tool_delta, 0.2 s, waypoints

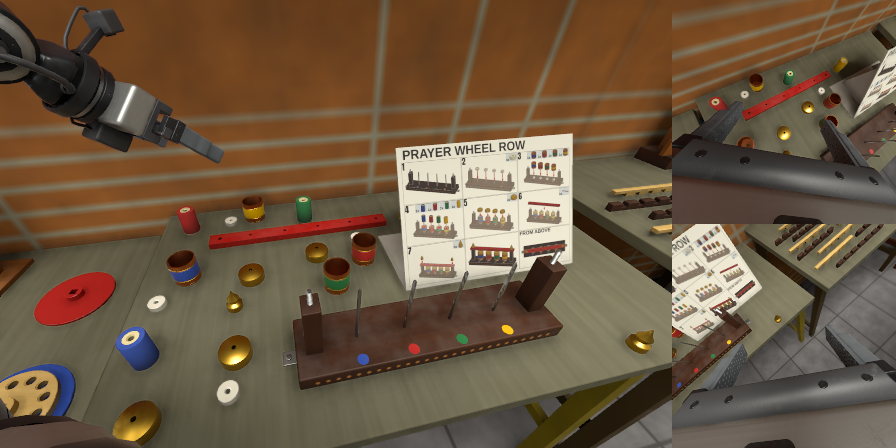R 476 165 76, 24 71 66, 94 0 -35, 110. L -225 165 417, 34 71 62, 88 0 -48, 110. Base. Head 29 37. Camera 1216, 0 60 80, 100 0 0

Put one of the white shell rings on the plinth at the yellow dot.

R500500500500500500500 L500499500500500500500 B500500461
